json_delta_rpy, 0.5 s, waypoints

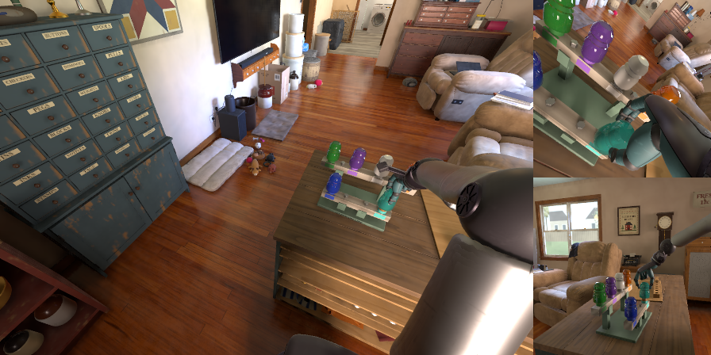R 660 -14 170, 0 1 -100, 100 0 0, 41, tips 14 17 125, 24 72 125, 6 73 125, -10 41 57, -21 41 52. Base. Camera 18 187 734, 66 30 -69, 41 -91 0

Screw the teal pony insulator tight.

{"arm": {"position": {"x": 0.3, "y": -0.6, "z": 0.2}, "rotation": {"roll": -0.3, "pitch": -0.2, "yaw": -56.3}, "grip": 0.26, "thumb": {"thumb_x": 5.1, "thumb_y": 31.8, "thumb_z": -8.6}, "index": {"index_x": -1.7, "index_y": -14.7, "index_z": -3.1}, "middle": {"middle_x": -0.9, "middle_y": -15.7, "middle_z": -5.3}, "ring": {"ring_x": 0.0, "ring_y": 2.1, "ring_z": -1.1}, "little": {"little_x": 0.4, "little_y": 0.1, "little_z": -0.2}}, "base": {"forward": -0.1, "left": -0.1, "turn_left": 0.0}}
